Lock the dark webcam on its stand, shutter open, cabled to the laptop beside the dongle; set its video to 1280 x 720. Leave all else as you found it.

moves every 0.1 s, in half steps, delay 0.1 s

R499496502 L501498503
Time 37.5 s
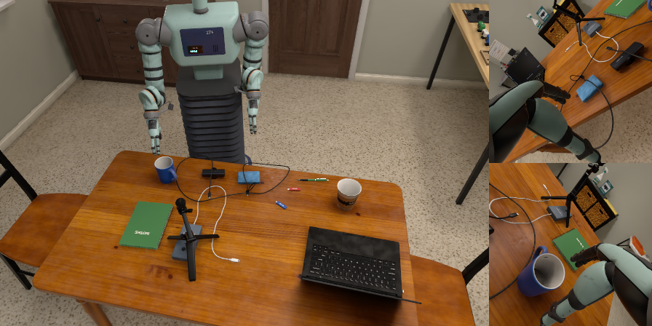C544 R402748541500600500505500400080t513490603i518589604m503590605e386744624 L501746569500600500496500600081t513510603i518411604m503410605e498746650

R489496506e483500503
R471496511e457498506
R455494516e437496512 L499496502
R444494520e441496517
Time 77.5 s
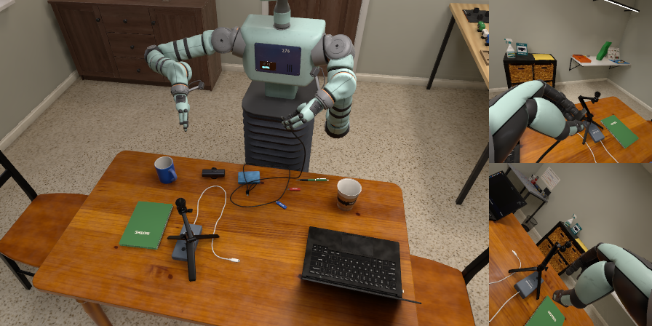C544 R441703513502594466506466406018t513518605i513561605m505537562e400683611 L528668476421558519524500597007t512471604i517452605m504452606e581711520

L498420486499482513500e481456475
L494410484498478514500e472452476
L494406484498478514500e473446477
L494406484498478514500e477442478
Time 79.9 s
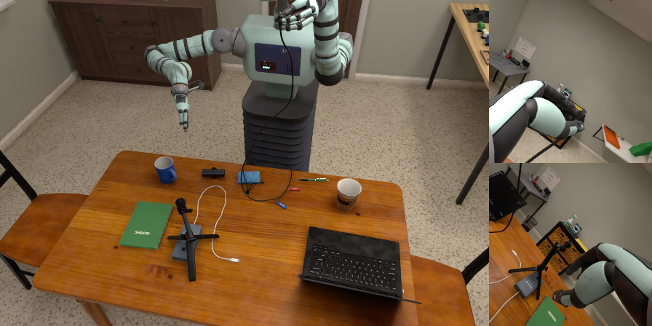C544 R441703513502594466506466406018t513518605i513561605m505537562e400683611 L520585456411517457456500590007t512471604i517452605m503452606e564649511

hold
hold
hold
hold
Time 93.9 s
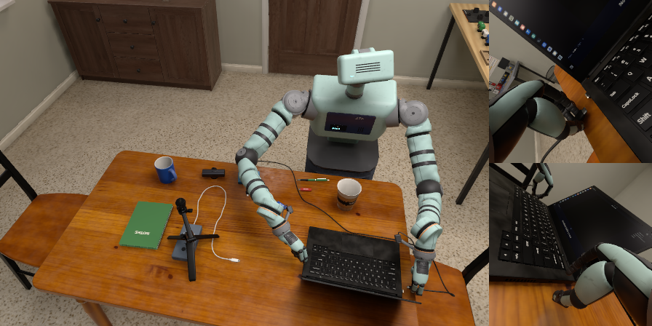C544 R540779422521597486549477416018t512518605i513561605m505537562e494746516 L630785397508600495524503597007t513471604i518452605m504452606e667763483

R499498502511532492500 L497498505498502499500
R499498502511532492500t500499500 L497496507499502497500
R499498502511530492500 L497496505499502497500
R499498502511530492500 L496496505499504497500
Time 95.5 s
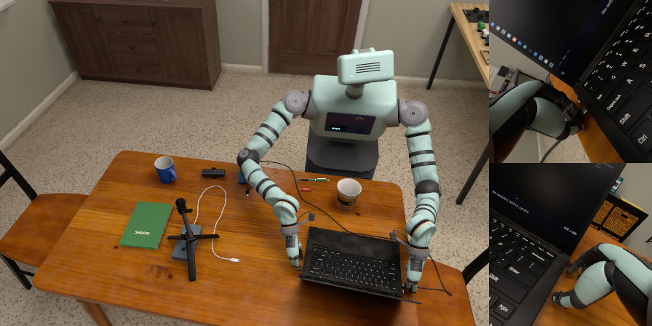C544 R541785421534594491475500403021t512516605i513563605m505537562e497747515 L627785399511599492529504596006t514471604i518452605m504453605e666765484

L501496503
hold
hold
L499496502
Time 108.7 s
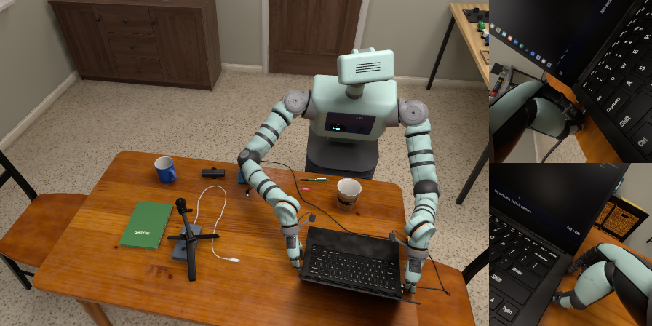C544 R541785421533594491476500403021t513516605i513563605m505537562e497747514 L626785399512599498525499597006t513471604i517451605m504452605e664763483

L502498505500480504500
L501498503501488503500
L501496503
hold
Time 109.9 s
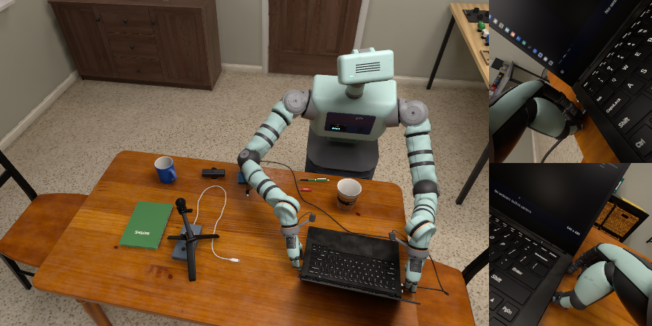C544 R541785421533594491476500403021t512516605i512563605m505537562e497747514 L626785399510600499525499597006t513470604i517451605m503452606e664764483

hold
Ri501500500 L499498502
hold
L496498503
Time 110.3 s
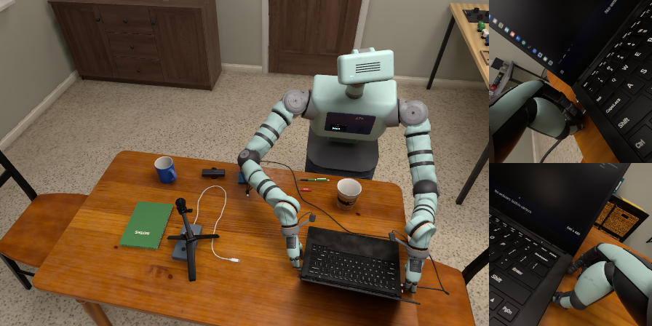C544 R541785421533594491476500403021t512516605i513563605m505537562e497747514 L626785399510600499525499597006t513470604i517451605m503452606e664764483

Rt501501499
hold
hold
hold
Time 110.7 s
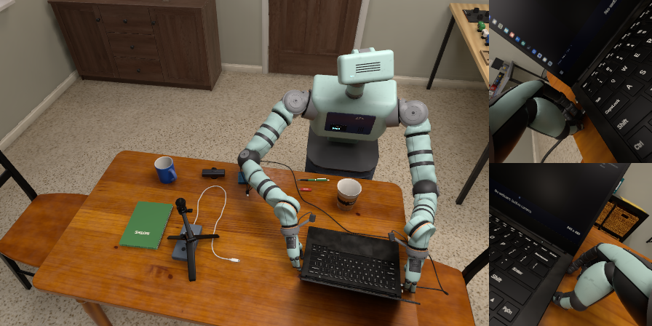C544 R541785421533594491476500403021t512516604i513563605m505537562e497747514 L626785399510600499525499597006t513470604i517451605m503452606e664764483

hold
Rt502500501
L498496504
hold
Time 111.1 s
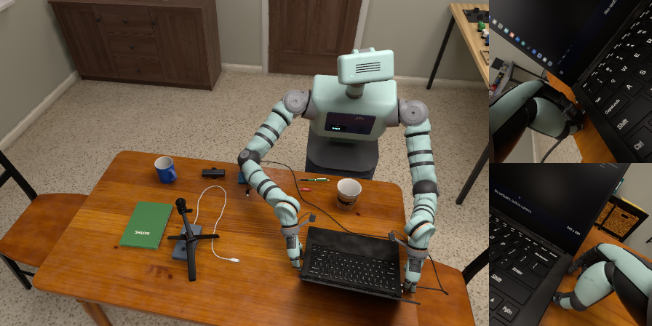C544 R541785421533594491476500403021t512516604i513563605m505537562e497747514 L626785399510600499525499597006t513470604i517451605m503452606e664764483

hold
L496498503500502500500
L496498503500504500500
L496496503500506500500
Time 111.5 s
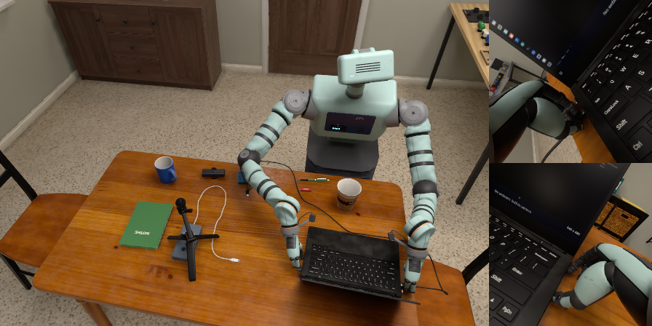C544 R541785421533594491476500403021t512516604i513563605m505537562e497747514 L625785399510600499526499597006t512470604i517451605m503452606e664764483

L497498501500506500500
L497498501500508500500
L496496503500508500500
L496496503500506500500
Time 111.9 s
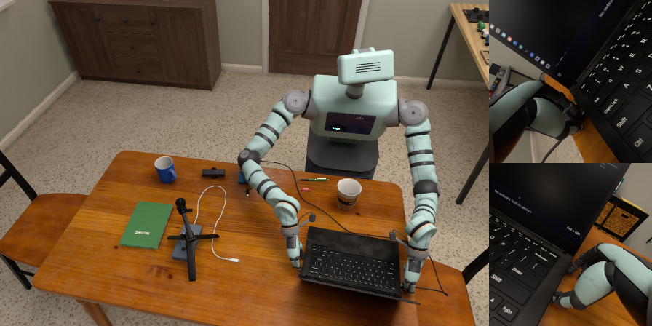C544 R541785421533594491476500403021t512516604i513563605m505537562e497747514 L625785399510599498531499595006t512470604i517451605m503452606e664763483

L496498503499506502500
Ri499500500
L496496505
hold
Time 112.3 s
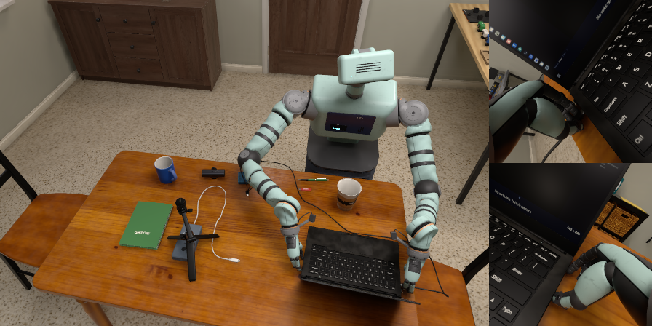C544 R541785421533594491476500403021t512516604i512563605m505537562e497747514 L625785399509600498533499594006t512470604i517451605m503452606e665763483

hold
Ri501500500 L494496504
R504498502 L493496506
R506498501t503500500 L491496505
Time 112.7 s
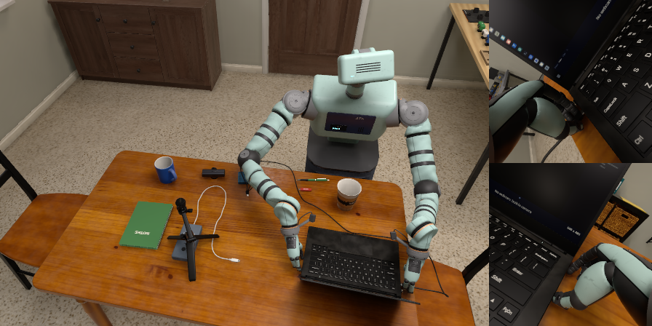C544 R541785421533594491476500403021t512516604i512563605m505537562e497747514 L625785399509600498533499594006t512470604i517451605m503452606e664763483

L490498507
R506498501500500500500 L490496507
R508498502 L490496507
hold
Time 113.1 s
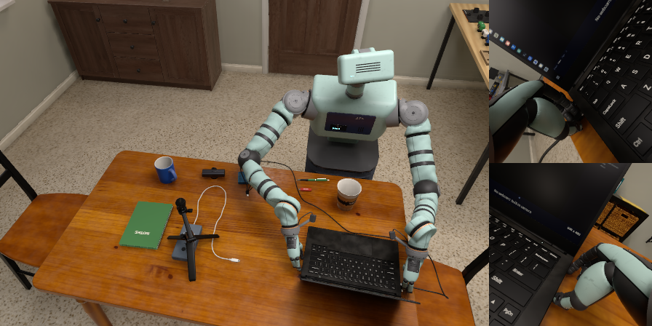C544 R541785421533594492475500403021t511516604i512563605m505537562e497747514 L624785400510600498533499594007t510470604i517451605m503451606e664763483

Rt505500500
hold
hold
R508498502t506500501 L490496507t505483493m501510495
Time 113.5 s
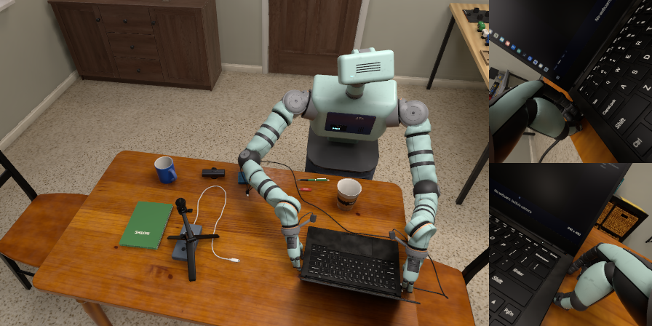C544 R541785421533594491475500403021t511516604i512563605m505537562e497747514 L624785400510600498533499594007t510470604i517451605m503451606e664763483

Ri502500501 L488498507
Rt507500501 L488498507
R509498500 L488496507
Rt508500500 L487496509
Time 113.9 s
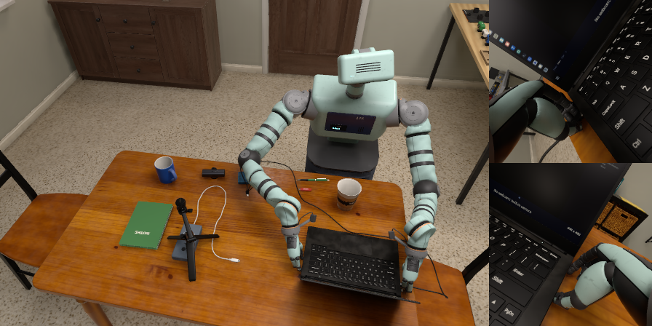C544 R541785421532594492475500403021t511516605i512563606m505537562e497746514 L624785400510599498533499594007t510470604i517451605m503451606e664764483

R513498501t508500500i502500500
L485498508i500512495m501509496
R513498500t509500500
hold
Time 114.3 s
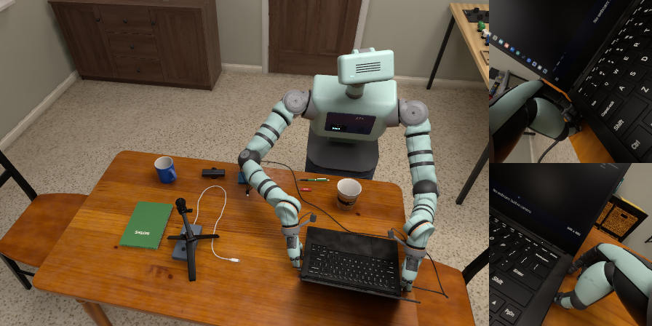C544 R541785421532594492475500403021t511516604i512563606m505537562e498746514 L624785400510599497533499594007t509471604i516452605m503451606e664764483

Rt510500500
Ri503500500
Rt511500500
hold
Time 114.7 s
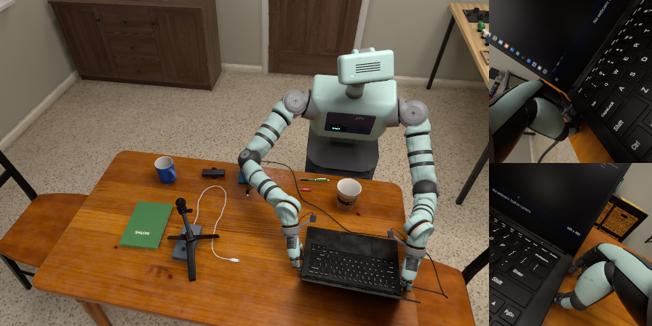C544 R541785421532594492475500403021t511516604i512563605m505537562e498746514 L623785400510599497533499594007t509471604i516452605m503451606e664764483

Rt512500500
hold
R513498501 L490498507
R510498502 L493498506
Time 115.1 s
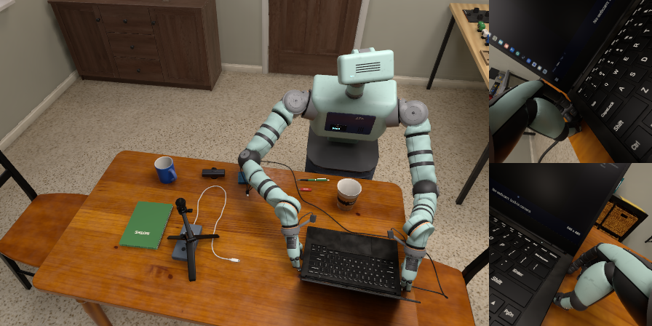C544 R541785421532594492475500403021t511516604i513563605m505537562e497746514 L623785400510599497533499594007t509471604i516452605m503451606e664764483

R508498502t512500500i502499500 L496498505
R505498503t512500500 L498498504
R505498503 L499498502
R504496502 L501498503
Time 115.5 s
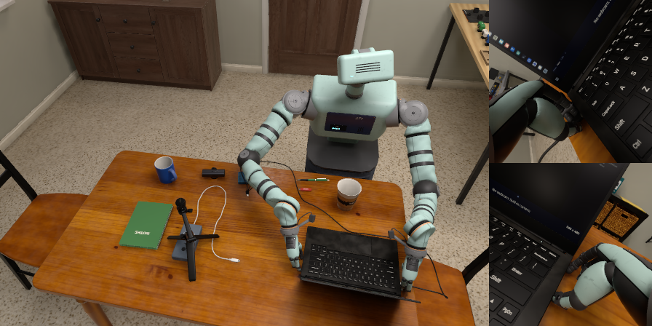C544 R540785421533594492476500403021t513516604i514563605m505537562e497747514 L624785400509600498533499594007t510471604i517452605m503452606e664764483

hold
R505496503
Lt504482493m501508496
Ri500499500
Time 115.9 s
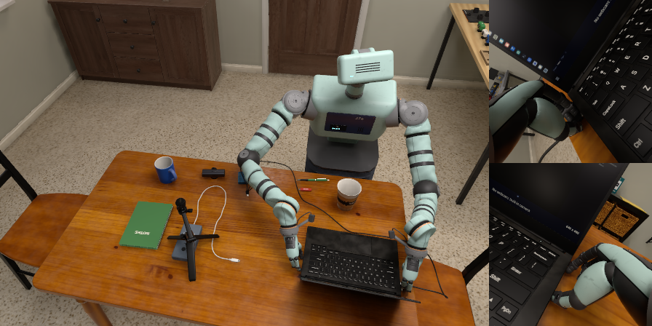C544 R540785421533594492476500403021t514516604i515563605m505537562e497747515 L624785400509600498533499594007t510471604i517452605m503452606e664764483

Rt509500500i499499500
hold
Rt509500501i499500500
R504496502i499501500 L501498503
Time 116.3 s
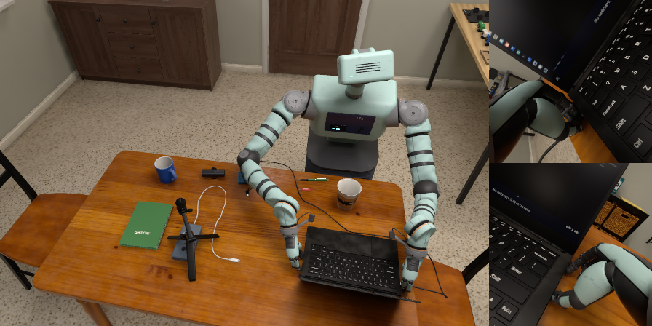C544 R540785421533594492476500403020t514516605i514562605m505537562e497747515 L624785400509600498533499594007t510471604i517452605m504452606e664764483

R501496503t508499500 L504498502
R498498504t508499500
R498496504 L505498503
Rt505499500 Lt502482493
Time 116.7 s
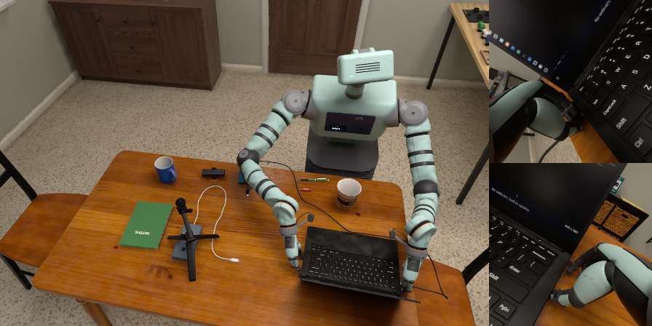C544 R539785422533594492476500403021t517516605i513563605m505537562e496747515 L625785400509600498533499594007t511471604i517452605m504452606e665764483

Rt503499500 Lt501486496i500508497m500506498
Rt501499500 Lt500495499i500503499m500502499
Rt500499500 Lt500501500i500499500m500499500
Rt499499499 Li500499500m500499500
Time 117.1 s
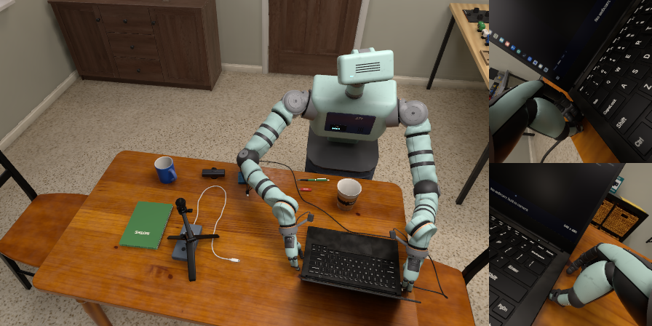C544 R540785422533594491476500403021t517516605i513563605m505537562e496747515 L625785400509600498533499594009t511472604i517451605m504451606e665764483

Rt499500499 Lt500501500i500498500m500498500
Rt498500499 Lt500502500i500497500m500497500
Rt497500500 Lt500505500i500493500m500493500
Rt497500500 Lt501506499i500492500m500494499
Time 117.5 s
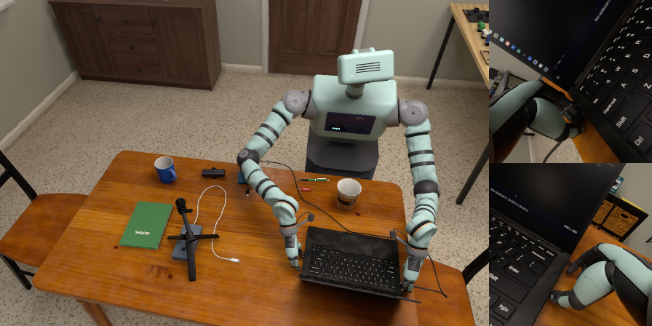C544 R540785422533594491476500403022t515515604i513563605m505537562e496747515 L625785400509600498533499594016t511476604i517449604m504446606e665764483

Lt501503500i500492501
R499498502 Lt501500500i501493501m499499499
Li501494501m499500500
Lt501499500
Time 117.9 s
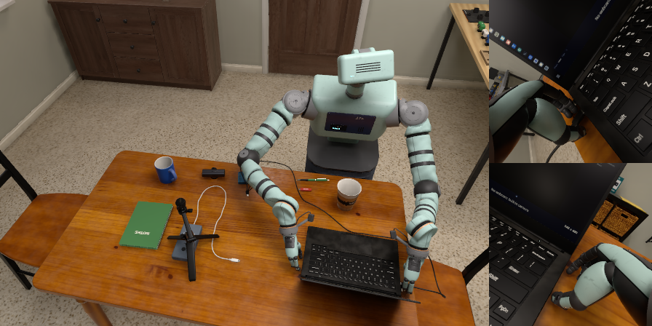C544 R540785422533594491475500403022t513515604i513563605m505537562e496747515 L625785400509600498533499594021t512478604i517444605m504444605e665764483

hold
Li501496501
hold
Li501497501
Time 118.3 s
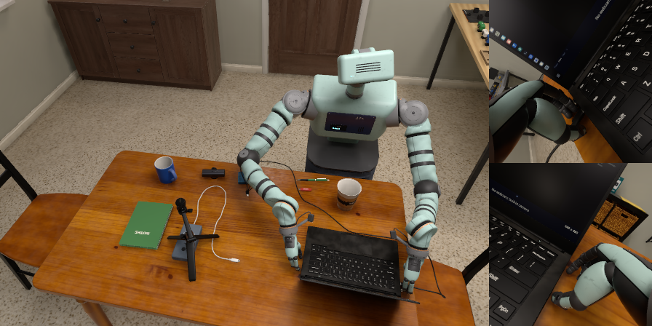C544 R540785422533594491475500403022t513515604i513563605m505537562e496747515 L625785400509600498533499594022t512477604i518443605m503444605e665764483

hold
hold
L498500499498498510500
L496502498496494518500i501498500
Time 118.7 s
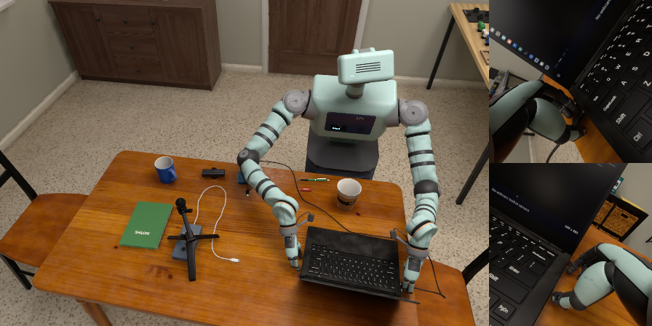C544 R540785422533594491475500403022t513515604i513563605m505537562e496747515 L625785400504600496532502595022t512478604i518443606m503444605e665764484

L498500499496494514500
hold
Li500500501
Lt502499500
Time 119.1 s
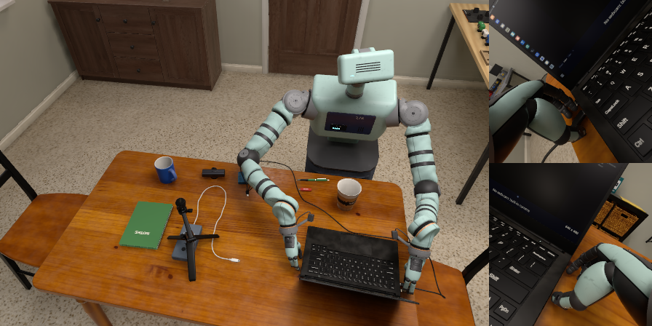C544 R539785422533594491475500403022t513515604i513563605m505537562e496747515 L625785400501600495530504595023t511479604i518442606m503444605e666766485

Li500501500
Lt503498500
L499502502i500501499
L499504502499502502500
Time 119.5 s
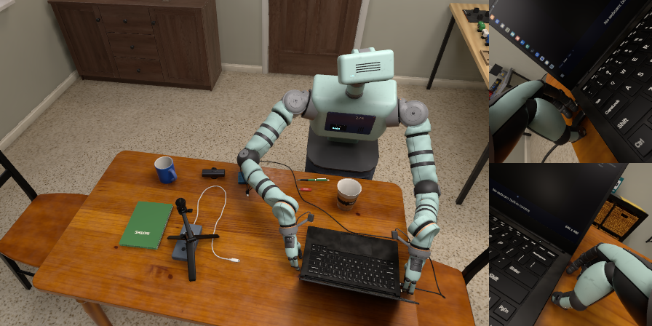C544 R540785422533594491475500403022t513515604i513563605m505537562e496747515 L625785399500600495530504595023t511479604i518443605m503444605e666766485

L499506502t502497500i500504500m500503500
Lt502495500i500505500m500505500
L497506501t501495500i500505500m500505500
Li500506500m500505500
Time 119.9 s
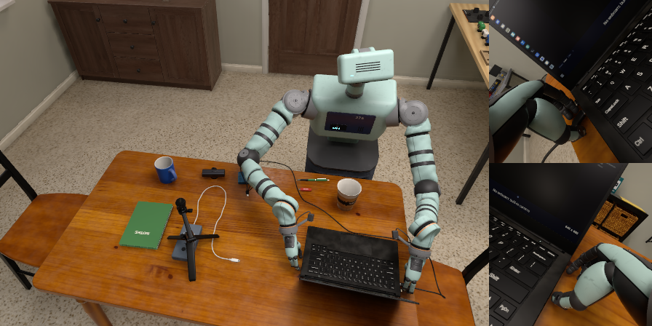C544 R539785422533594491475500403022t513515604i513563605m505537562e497747515 L624785400500600495531504595018t511478605i518447605m503448605e666765485

Lt502494500i500505500m500505500
Li500506500m500505500
Lt502493500i500501500m500505500
Lt502491499m500501499
